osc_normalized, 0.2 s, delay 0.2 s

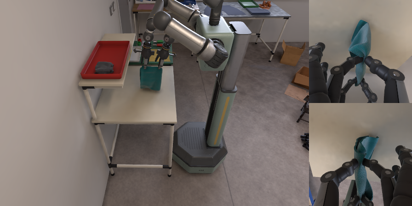R 502 -69 228, 15 9 -98, 9 -99 -8, 2, tips 0 -12 143, 23 77 145, 0 8 146, -23 77 145. L 393 -77 226, 30 0 -95, -6 100 -2, 1, tips 0 17 142, 23 -78 145, 0 -1 146, -23 -79 145. Base. Camera 366 1243 1039, 4 -74 -67, -100 -3 -2

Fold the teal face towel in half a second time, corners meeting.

[0.000, 0.202, -0.126, -0.010, -0.009, -0.002, 1.00, 0.000, 0.000, 0.000, 0.000, 0.000, 0.000, 0.000, 0.000, 0.000, 0.000, 0.000, 0.000, -0.002, 0.202, -0.129, -0.015, 0.002, -0.002, 1.00, 0.000, 0.000, 0.000, 0.000, 0.000, 0.000, 0.000, 0.000, 0.000, 0.000, 0.000, 0.000, 0.000, 0.000, 0.000]
